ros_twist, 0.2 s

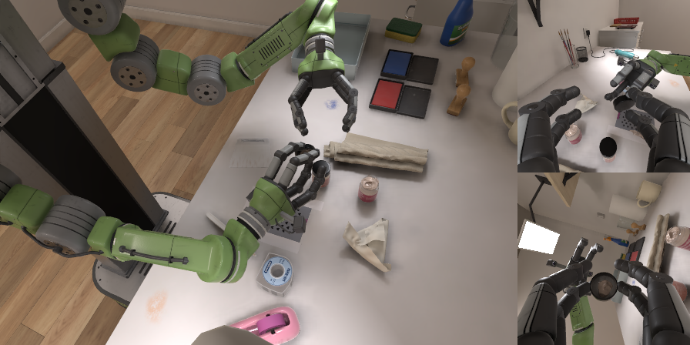R 566 100 168, 33 94 9, 30 -1 -95, 30, tips 18 -23 147, 18 23 146, -18 26 147, -18 -27 147. L 573 166 206, 35 -87 -34, -93 -35 -7, 65, tips 18 41 147, 18 -41 146, -18 -41 146, -18 41 146. Camera 703 -299 736, -32 49 -81, 91 39 -12

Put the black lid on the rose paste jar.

right_twist: {linear: {x: 0.070, y: -0.026, z: 0.018}, angular: {x: 0.62, y: 0.63, z: -0.25}}
right_gripper: {position: 0.030}
right_thumb: {thumb_x: 0.000, thumb_y: 0.000, thumb_z: 0.000}
right_index: {index_x: 0.000, index_y: 0.000, index_z: 0.000}
right_middle: {middle_x: 0.000, middle_y: -0.006, middle_z: -0.001}
right_ring: {ring_x: 0.000, ring_y: 0.010, ring_z: -0.005}
left_twist: {linear: {x: 0.019, y: -0.042, z: -0.017}, angular: {x: 0.00, y: 0.00, z: 0.00}}
left_gripper: {position: 0.066}
left_thumb: {thumb_x: 0.000, thumb_y: 0.000, thumb_z: 0.000}
left_index: {index_x: 0.000, index_y: 0.000, index_z: 0.000}
left_middle: {middle_x: 0.000, middle_y: 0.000, middle_z: 0.000}
left_ring: {ring_x: 0.000, ring_y: 0.000, ring_z: 0.000}
